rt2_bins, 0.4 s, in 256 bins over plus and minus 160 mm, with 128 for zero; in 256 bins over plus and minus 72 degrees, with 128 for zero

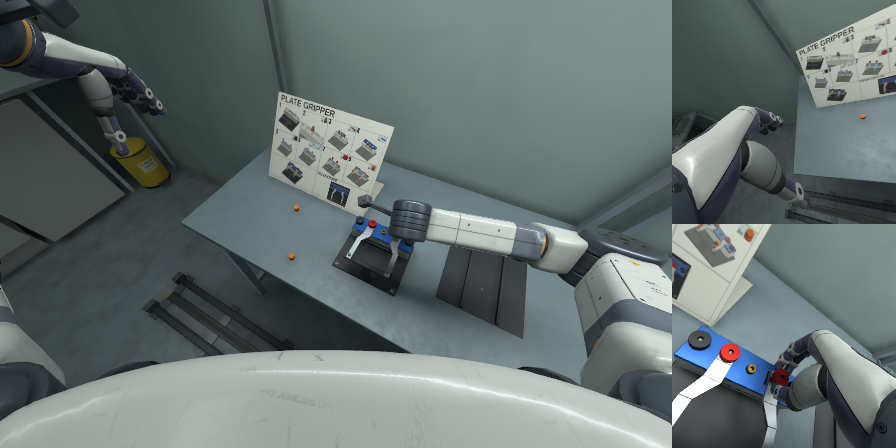R 469 -172 94, 1 1 -100, 85 -53 0, 17, tips 15 30 124, 24 62 126, 6 63 125, -10 42 56, -22 42 51. L 472 337 413, 0 0 -100, -100 0 0, 96, tips 15 12 123, 21 -106 124, 4 -106 125, -13 -107 122, -28 -104 102. Camera 122 2 627, 58 1 -82, 1 -100 0

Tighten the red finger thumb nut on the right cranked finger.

0 128 128 128 128 128 125 249 128 128 128 128 128 128 128 128 128 128 128 128 128 128 128 128 128 128 128 128 128 0 128 128 128 128 128 128 128 128 128 128 128 128 128 128 128
